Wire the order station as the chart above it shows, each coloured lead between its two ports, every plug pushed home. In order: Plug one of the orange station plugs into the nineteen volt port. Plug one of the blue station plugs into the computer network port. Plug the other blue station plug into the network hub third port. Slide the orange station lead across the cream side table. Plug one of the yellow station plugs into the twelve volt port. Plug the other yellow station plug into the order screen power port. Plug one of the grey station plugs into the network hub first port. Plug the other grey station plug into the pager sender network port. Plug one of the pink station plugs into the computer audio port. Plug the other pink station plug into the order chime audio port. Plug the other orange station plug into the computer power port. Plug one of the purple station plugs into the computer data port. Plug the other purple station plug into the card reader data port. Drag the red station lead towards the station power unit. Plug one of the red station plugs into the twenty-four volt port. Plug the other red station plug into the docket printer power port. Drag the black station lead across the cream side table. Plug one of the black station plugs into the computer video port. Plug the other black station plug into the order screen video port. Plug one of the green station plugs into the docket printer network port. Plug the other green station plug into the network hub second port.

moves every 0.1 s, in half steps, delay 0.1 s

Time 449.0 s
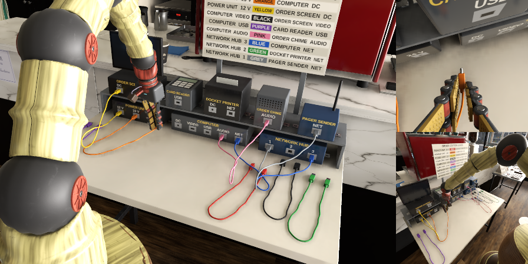C531 R466658524510598516584501445011e451523431

R553510486500476500500
R538518513500482500500
R528520536500488500500
R518512541
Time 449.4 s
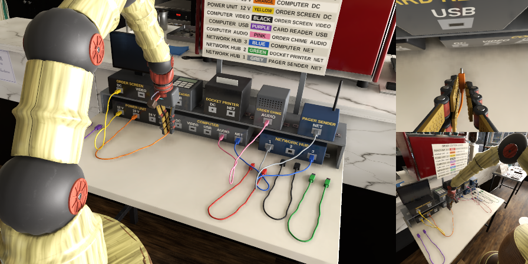C531 R476660521507598517592501460011e458524430

R513502531
hold
R502494501
R500494497
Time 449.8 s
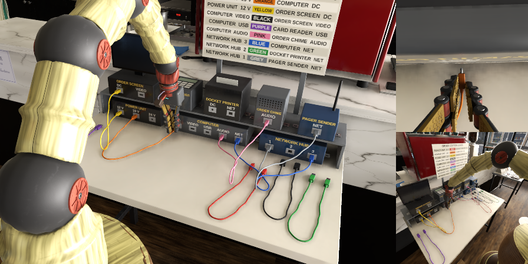C531 R480663529506598517593500464011e460529434

hold
hold
R500496503
R504494508
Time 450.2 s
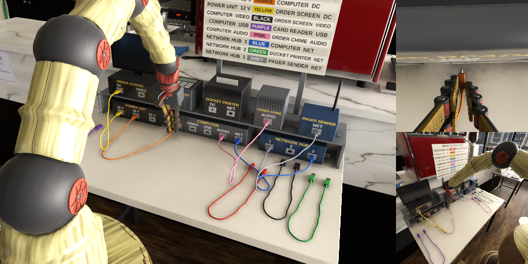C531 R480663529506598517593500464011e460529434

R505494509
R507496511
R505496509
R505494512
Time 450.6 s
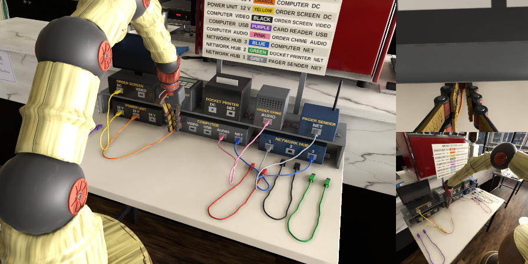C531 R481663531506598517593500464011e460531436

R507494514
R507496516
R507496516
R507496516
